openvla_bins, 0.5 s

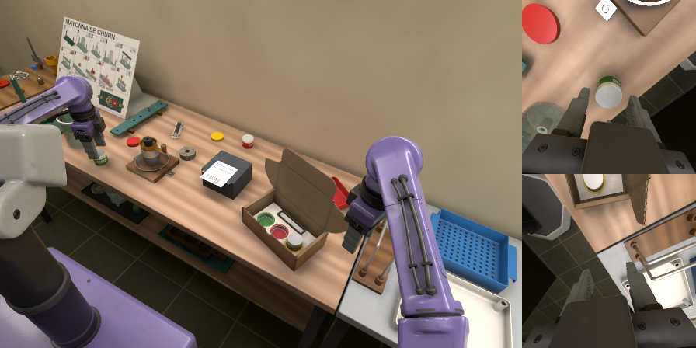R 200 130 635, -6 72 69, 74 -43 52, 49. L -531 -81 1000, -7 72 69, 4 69 -72, 55. Base. Camera 721, 6 -72 -69

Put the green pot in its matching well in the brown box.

128 128 128 128 128 128 133 127 135 134 128 128 128 149 128 128 128
